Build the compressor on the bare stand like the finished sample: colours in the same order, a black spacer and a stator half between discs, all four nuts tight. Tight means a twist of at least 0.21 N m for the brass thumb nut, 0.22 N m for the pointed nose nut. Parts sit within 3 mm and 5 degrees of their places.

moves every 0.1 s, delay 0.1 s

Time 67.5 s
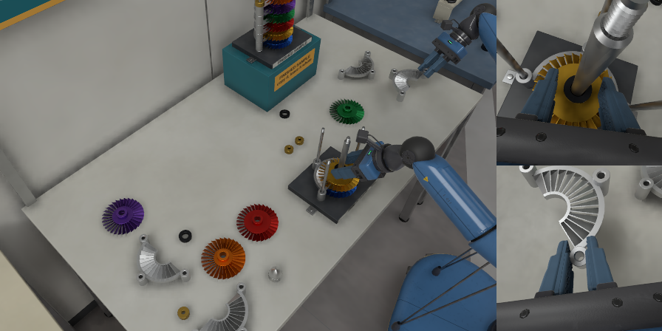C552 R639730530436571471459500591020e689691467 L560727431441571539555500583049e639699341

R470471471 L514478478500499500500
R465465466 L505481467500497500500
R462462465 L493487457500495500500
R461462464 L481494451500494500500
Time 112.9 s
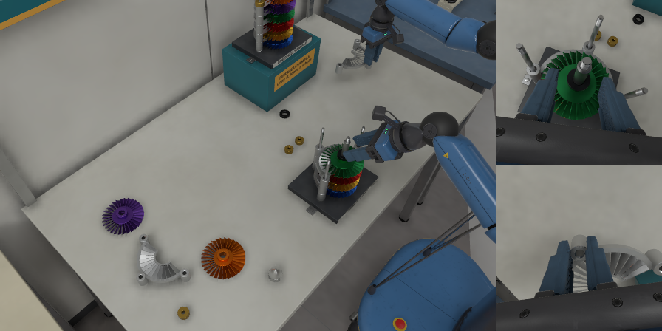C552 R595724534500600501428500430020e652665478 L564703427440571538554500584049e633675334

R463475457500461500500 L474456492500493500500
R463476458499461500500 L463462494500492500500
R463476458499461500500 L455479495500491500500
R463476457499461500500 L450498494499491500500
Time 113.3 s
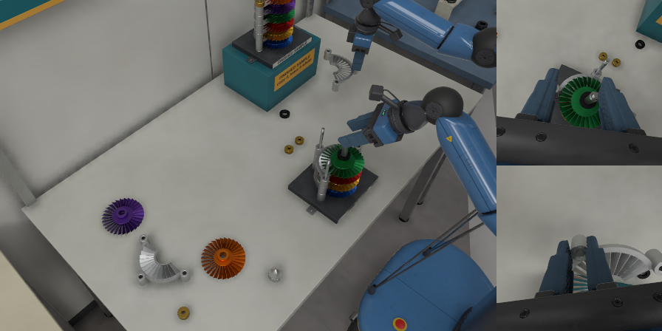C552 R578713515500600500482500402020e644663471 L551685423436570531544499590049e630680349

R463475457500461500500 L446514492499491500500
R463475457500461501500 L444524491500491500500
R463475457499461501500 L443528491500491500500
R463475457499461500500 L443529491500491501500
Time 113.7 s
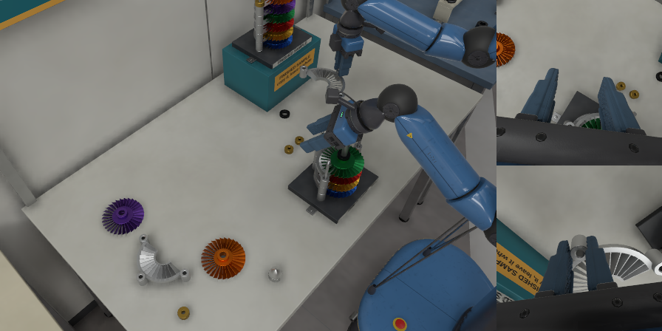C552 R562702495500600500542500409020e633657465 L527692420433571522531500595049e621682361

R463475457500461500500 L443530492500491501500
R464476457500461500500 L443530492500491501500
R468478456500461500500 L443530492500491501500
R475482455499461501500 L444530492500491500500
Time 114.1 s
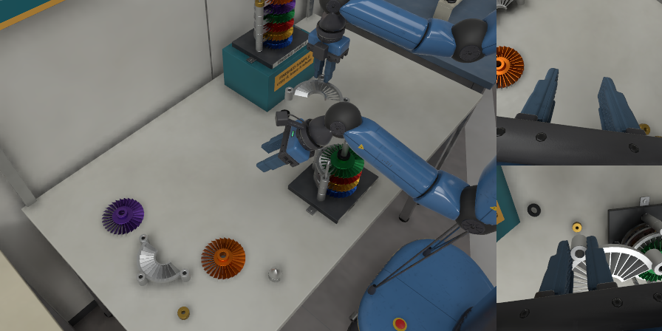C552 R545691476501600500587500450020e621646457 L501705416431571513518500598049e607681370

R490491452499461501500 L444529492500491500500
R504500449500462500500 L445529492500491501500
R515507450500463500500 L449527492500492501500
R518509454499467500500 L454524493500493500500
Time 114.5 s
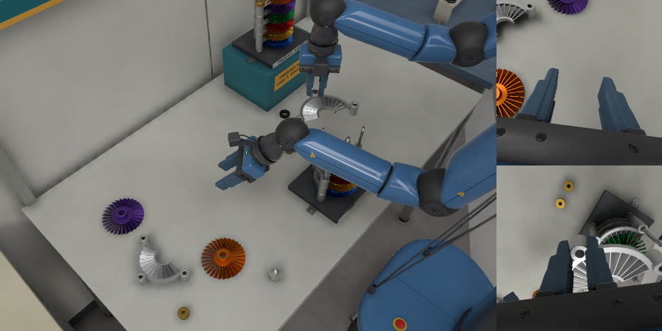C552 R542689454500600500600500508020e622649447 L475719412430571503504500600049e587675378

R515508465499476500500 L466518496500495500500
R510504478500484500500 L479512498500497500500
R505502490500492499500 L491506500500498500500
hold
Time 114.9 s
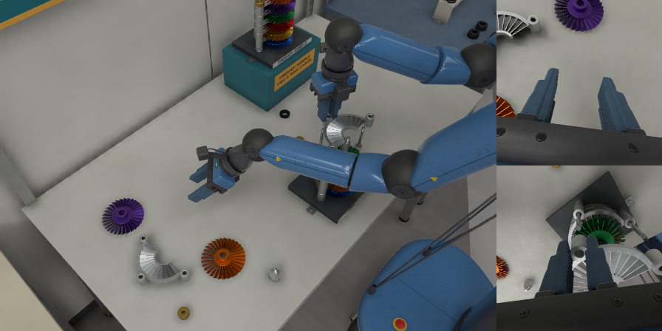C552 R548692440500600500591500541020e626653441 L462726410430571498497500600049e576669381

hold
hold
R501499500
hold
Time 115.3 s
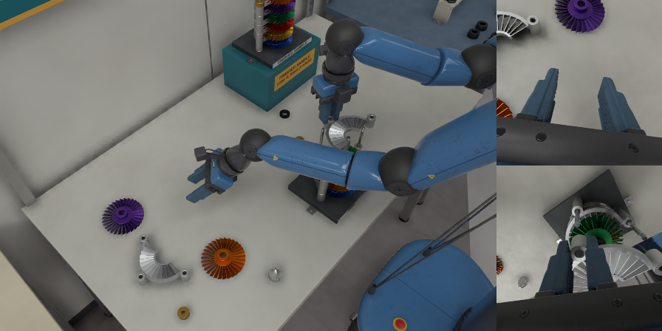C552 R548692440500600500591500541020e626653441 L462726410430571498497500600049e576669381

R499501502499500500500
R497504506
R497506508
R497507507
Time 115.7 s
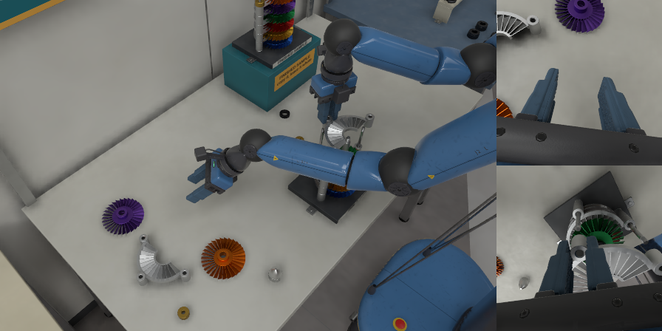C552 R547694442500600499591500541020e625653443 L462726410430571498497500600049e576669381

R498508505
R499509502
R500509500
R501509500
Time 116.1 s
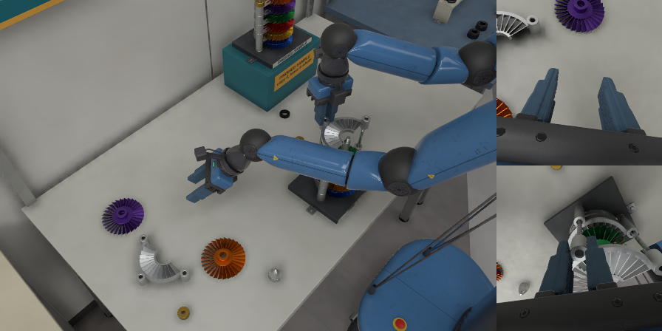C552 R547698444500600499591500541020e625653443 L462726410430571498497500600049e576669381

R501508500
R500506500
R500503500
hold
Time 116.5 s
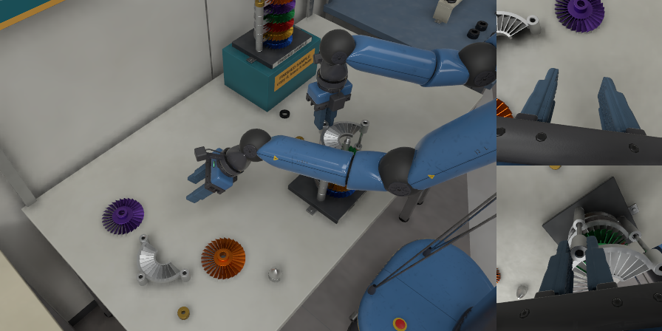C552 R547701444500600499591500541020e626653443 L462726410430571498497500600049e576669381

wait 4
R501499499
hold
hold
R501509500
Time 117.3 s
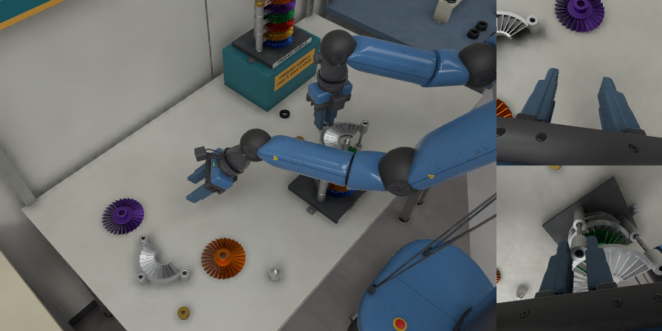C552 R547701444500600499591500541020e626654443 L462726410430571498497500600049e576669381

R501520500
R501528500
R501531500
R501523500
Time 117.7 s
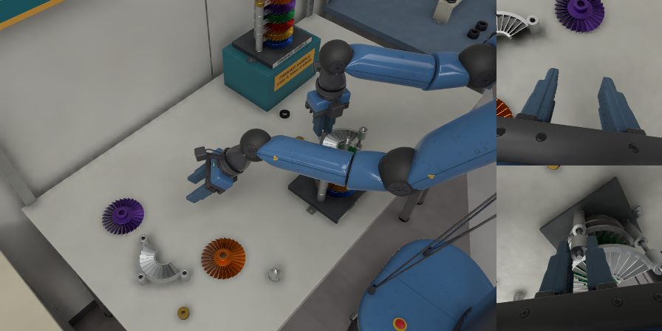C552 R547711444500600499591500541020e627654443 L462726410430571498497500600049e576669381

R501512499500500500514
R501504499500500500513
R501501500
hold
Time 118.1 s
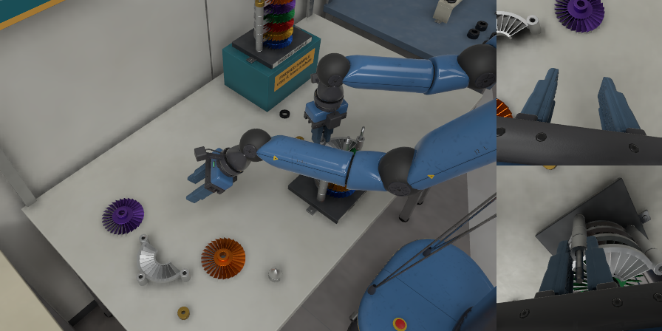C552 R547716444500600500591500541020e627654443 L462726410430571498497500600049e576669381

hold
hold
R500499500
R499494503
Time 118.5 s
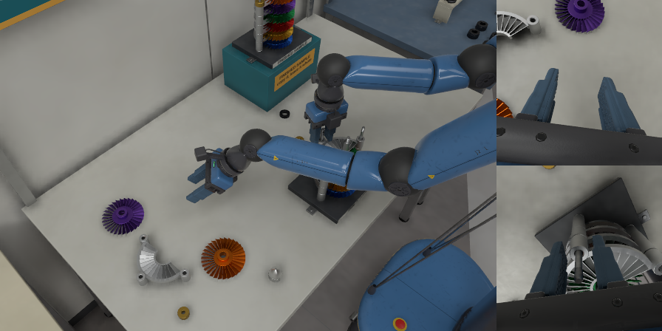C552 R547716444500600499591500541033e627654443 L462726410430571498497500600049e576669381

R497487506
R496477509
R495467511
R495460509
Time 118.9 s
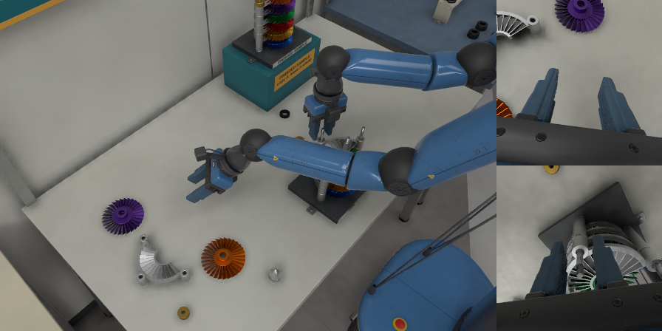C552 R546709447500600499591500541033e625652445 L462726410430571498497500600049e576669381

R497460506
R499468503
R500479501
R501490500
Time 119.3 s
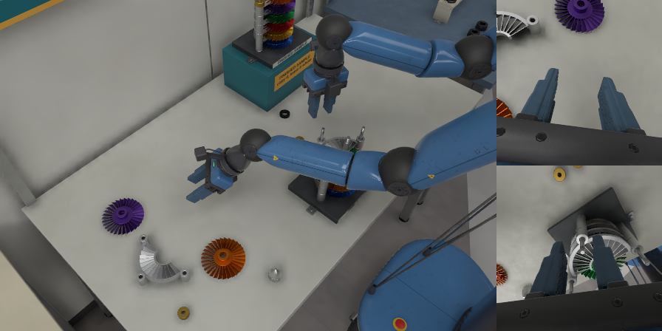C552 R544693449500600499591500541033e622650446 L462726410430571498497500600049e576669381

hold
hold
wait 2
B503502500
B508507500
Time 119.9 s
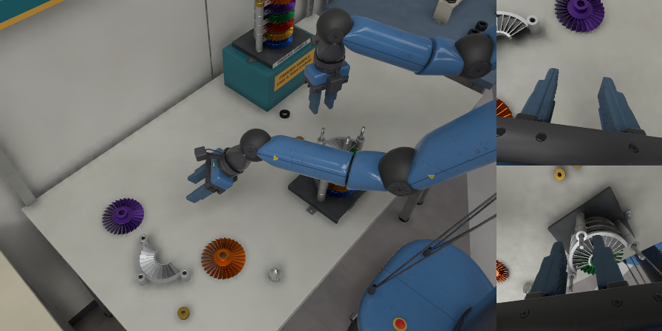C552 R544692449500600499591500541033e622650446 L462726410430571498497500600049e575669381

B513513500
B518518500
B523522500
B527525499
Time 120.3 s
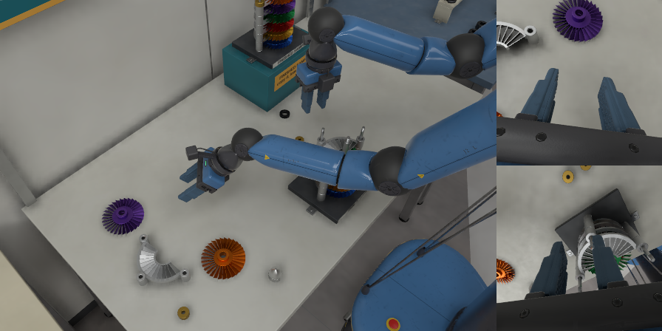C552 R536691449500600499591500541033e611650446 L453725410429571498497500600049e565669381

B529527499
B530529500
B530529500
B530528500
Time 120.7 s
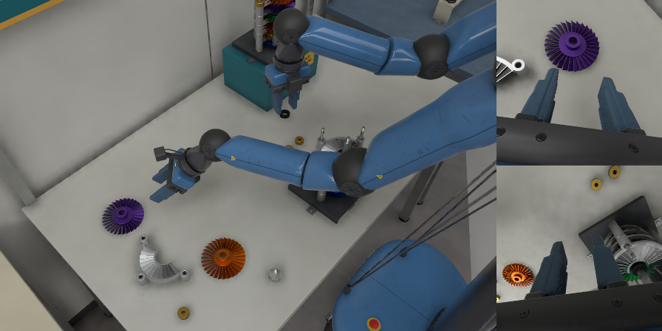C552 R517692449500600499591500541033e593650446 L434726410430571498497500600049e546669381

B528527500
B526525500
B522521499
B518517499
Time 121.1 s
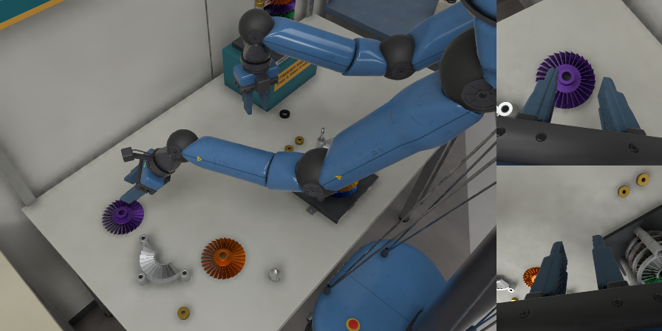C552 R500692449500600499591500541033e577650445 L417726410430571498497500600049e530669381

B513512500
B508507500
hold
hold
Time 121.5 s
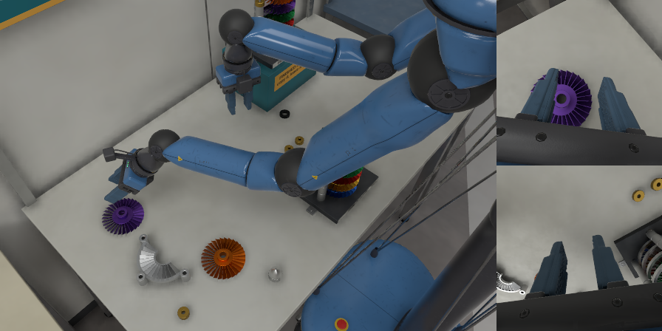C552 R493692449501600499591500541033e571650446 L410726411430571498497500600049e524669381

hold
hold
hold
hold
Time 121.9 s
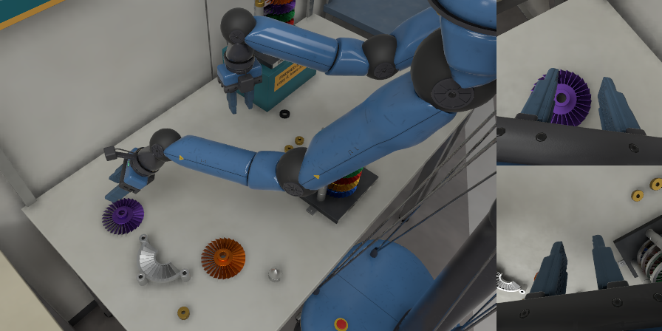C552 R494692449500600499591500541033e571650446 L411725411430571498497500600049e525669381

hold
hold
hold
R505504506502499502519 L502503498500501500494
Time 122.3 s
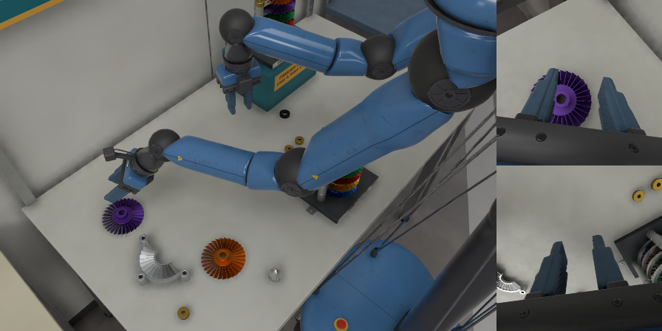C552 R493692449500600499591500541033e571650446 L411726411430571498497500600049e525669381

R509512514504497504500 L502508495500503500500
R516522526508495507500 L503513492500504500500
R521529536511493510500 L504515491500505501500
R526534541513491512500 L504514493500504501500
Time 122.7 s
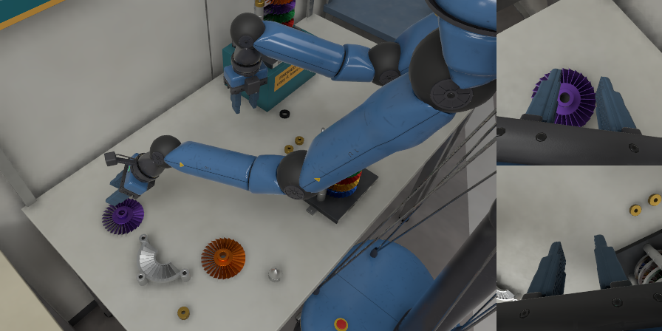C552 R499699458492599508588504546051e584661447 L412730408430571501502500600043e526671379

R528535545514491512500 L503510495500503500500
R529536546515491512500 L502504497
R528536545516491512500
R527536545517492511500
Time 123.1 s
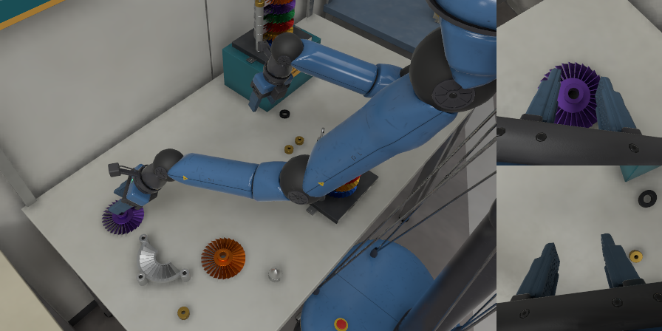C552 R511715478471592526580508560052e608676448 L413734406429571504506500600043e527671378

R527535545517492510500
R527533542516493510500
R524529537515494509500
R518521527512495507500
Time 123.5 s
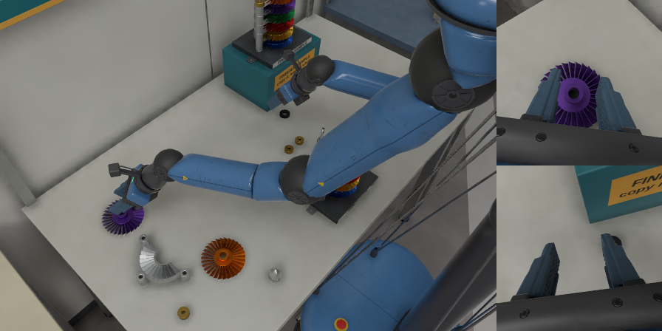C552 R523730497454578543571503570052e627681447 L413734406429571504506500600043e527671378

R511514517507497504500
R505507508503499502500
hold
hold
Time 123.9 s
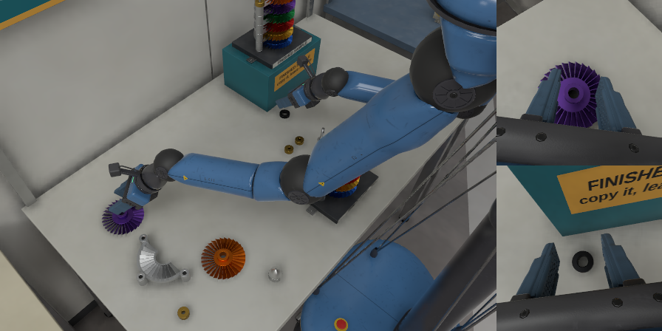C552 R527735504448571548568500573052e631681446 L413734406429571504506500600043e527671378

hold
hold
hold
R499500500
L500500499
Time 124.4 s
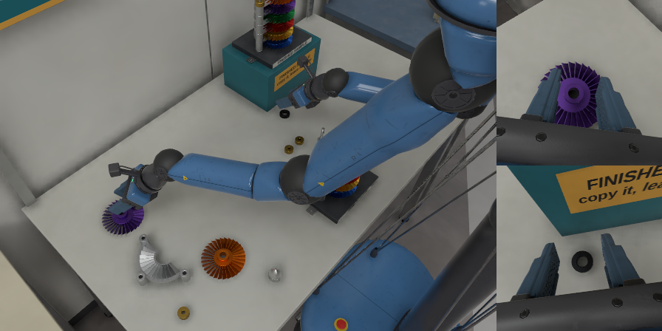C552 R527735504448571548569500573052e631681446 L413734406429571504506500600043e527671378

hold
hold
hold
R499507500 L499506499
R499515500501500500500 L498513499
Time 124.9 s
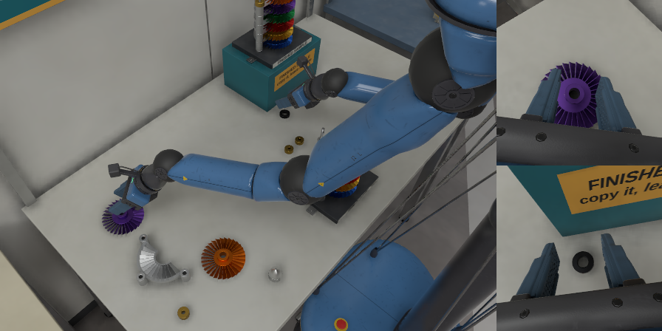C552 R527736504448571548569500573052e630681446 L413734406429571504506500600043e526671378

R499522500 L497519499
R498526500 L497523500
R499520500 L499518500
R500511500500500500460 L500510500500500500460
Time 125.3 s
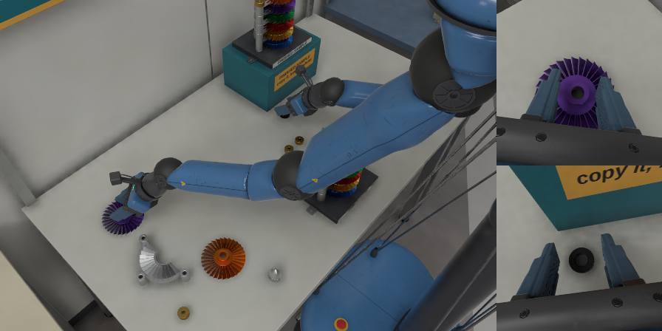C552 R526746504449571549569500573052e627681447 L411743406429571504505500600043e521668380

R501505499500500500460 L501504500500500500460
R501502499500500500460 L501501500500500501460
hold
L500500500500501500462
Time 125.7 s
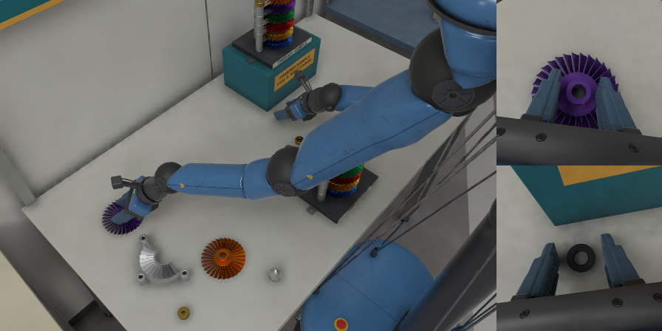C552 R526748504448570549569500573049e627680448 L412745406429570504505500600031e520667380

R500499500500500500460
R500500500500500500490
R500500500500500500490
R500499500500500500490
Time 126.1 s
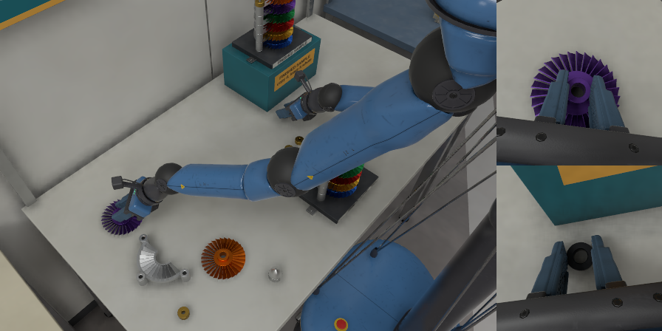C552 R526748504449571549569500573030e627680448 L411745406429570504506500600027e520667380

hold
hold
R500500500
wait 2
R501486500 L500488499
R501473500 L500476500500499499500
R501469500 L500471500
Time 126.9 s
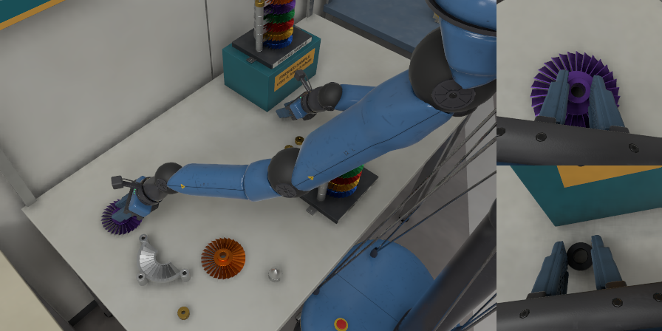C552 R526744504448571549569500573030e629681447 L411742405429571504506500600027e523669379

R500471500 L501473500
R500482500 L501483500
L500495500
hold
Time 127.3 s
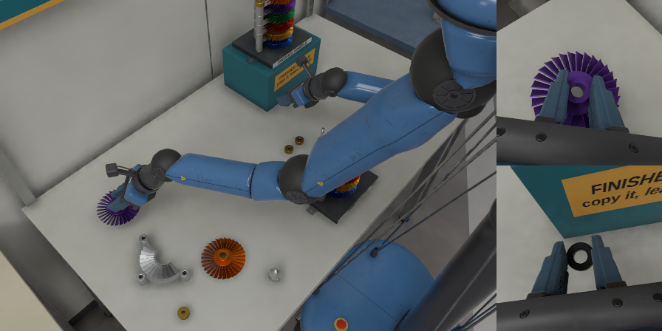C552 R526734504448571549569500573030e630681446 L412733405430571504505500600027e526671378

hold
hold
hold
R507491499500501500500 L501495500
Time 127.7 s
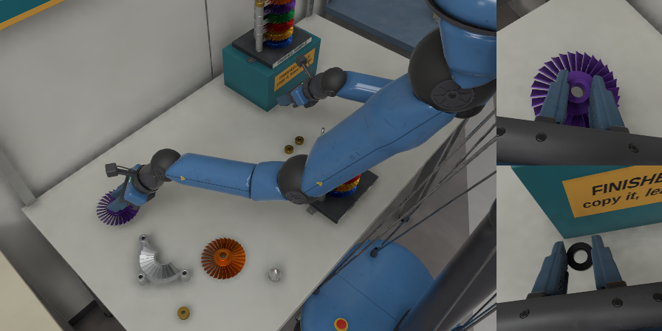C552 R526734504449571549569500573030e630681446 L411733406430571504505500600027e526671378

R514482498499503500500 L500491500
R523470497499505500500 L500487500
R531460496500506500500 L501485499
R535455495501506500500 L501487499
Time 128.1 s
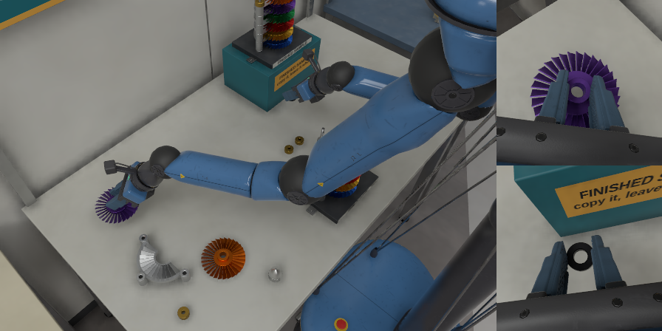C552 R534724503451571551572501569030e638682443 L411729406430571504505500600027e527671377

R535456495501507500500 L500490500
R526466497500505500500 L500494500
R516479498500503499500
R508490500500502499500
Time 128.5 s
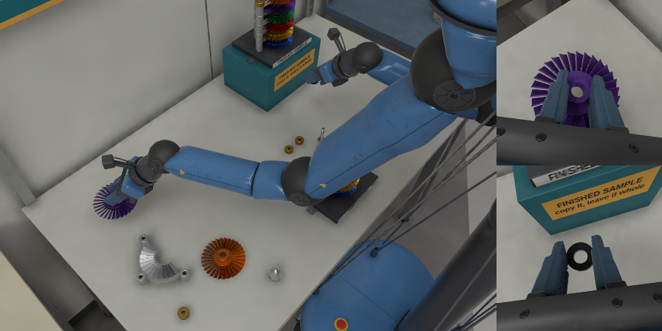C552 R547707501455571555577500563030e646682440 L412725405430571504505500600027e527672377

R502497500
hold
hold
B499500500
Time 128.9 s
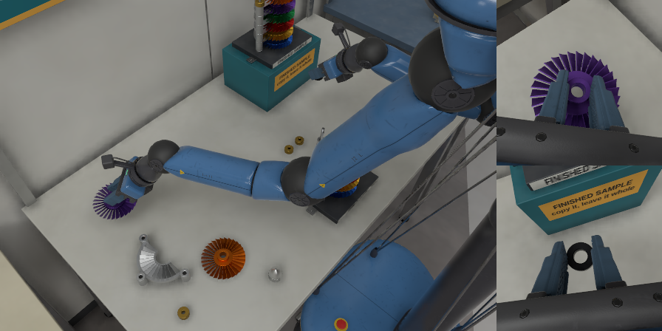C552 R548706501456571555578500562030e646682440 L411726406430571504505500600027e527672377

B491500500
B477500500
B463501500
B452501500
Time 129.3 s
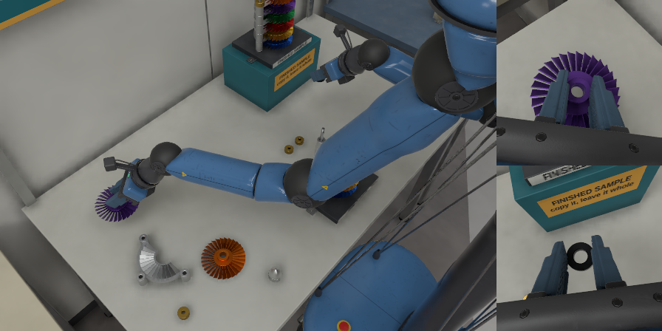C552 R551707497457572555578500562030e653682434 L415727402430571503505501600027e534671371

B447501500
B447500500
B454500500
B465500500
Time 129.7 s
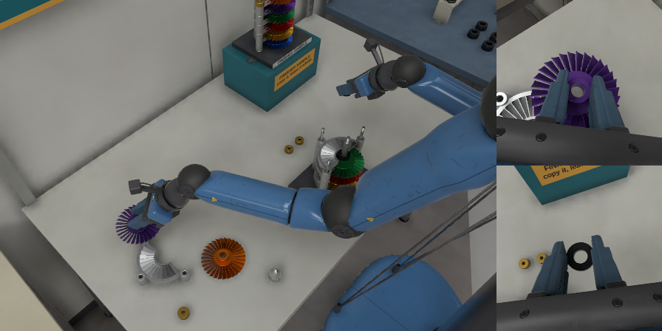C552 R570705479456571555578500562030e670682418 L434725384429571504505500600027e551672355

B480501500
hold
hold
hold
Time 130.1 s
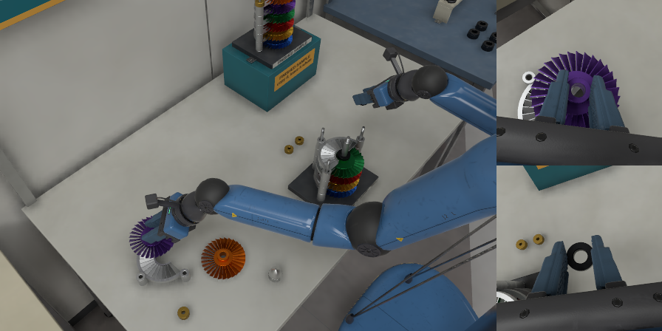C552 R575705474456571555578500562030e673682414 L439725379429571504505500600027e554672351

hold
hold
hold
hold
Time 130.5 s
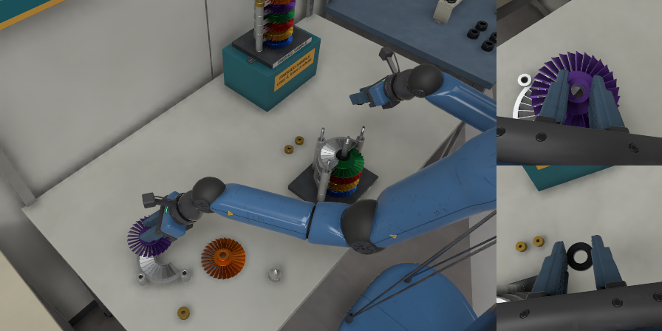C552 R575706475456571555578500562030e673682414 L438725380430571504505500600027e554671351

hold
hold
L508496503500501500500
L519490506500503500500
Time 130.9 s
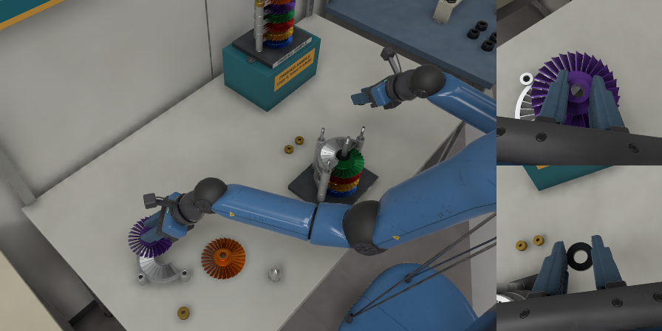C552 R574706475456571555578500562030e673682414 L438725380430571504506500600027e556672351

L533482510500506500500
L546476514500508500500
L553473517500509500500
L556472518500510500500
